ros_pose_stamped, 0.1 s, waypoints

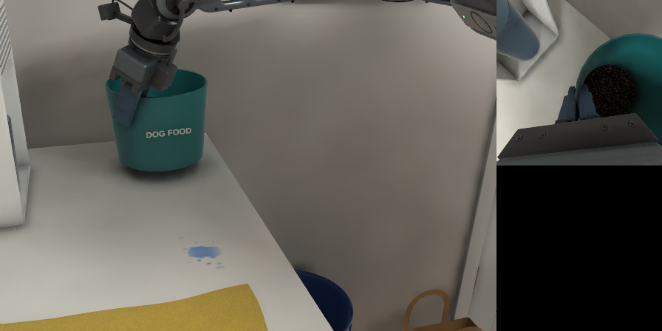R 1007 78 921, 44 -3 -90, 10 -99 8, 10. Camera 438 744 1219, 42 -81 -41, -88 -47 2
pose: {position: {x: 1.0067, y: 0.0783, z: 0.9210}, orientation: {x: 0.972, y: 0.060, z: 0.225, w: 0.027}}
gripper: {position: 0.0098}

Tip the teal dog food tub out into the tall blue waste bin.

pose: {position: {x: 0.9650, y: 0.0249, z: 0.9468}, orientation: {x: 0.972, y: 0.056, z: 0.228, w: 0.031}}
gripper: {position: 0.0000}
